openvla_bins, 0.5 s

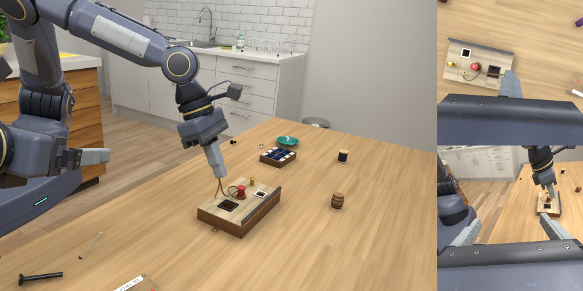R -221 2 484, 23 0 97, 95 20 -22, 110. L 3 52 682, 33 92 19, -44 33 -84, 0. Camera 1268, 5 -92 -38

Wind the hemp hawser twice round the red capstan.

128 128 128 128 128 128 255 148 204 107 125 136 128 0
